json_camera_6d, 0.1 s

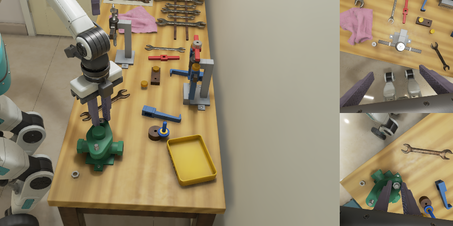R -193 17 1007, -7 68 73, 70 -49 52, 26. L -260 -372 1179, -7 68 73, 37 70 -62, 128. Base. Camera 863, 7 -68 -73
{"right": {"position": [-0.193, 0.017, 1.007], "rotation": [-0.707, -0.552, 0.443, 0.704, -0.485, 0.518], "gripper": 0.026}, "left": {"position": [-0.260, -0.372, 1.179], "rotation": [0.928, -0.224, 0.298, 0.366, 0.698, -0.616], "gripper": 0.128}, "base": [0.000, 0.000, 0.000]}

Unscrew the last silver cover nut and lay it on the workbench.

{"right": {"position": [-0.193, 0.019, 1.009], "rotation": [-0.479, -0.666, 0.572, 0.875, -0.310, 0.372], "gripper": 0.026}, "left": {"position": [-0.260, -0.372, 1.179], "rotation": [0.928, -0.224, 0.298, 0.366, 0.698, -0.616], "gripper": 0.128}, "base": [0.000, 0.000, 0.000]}
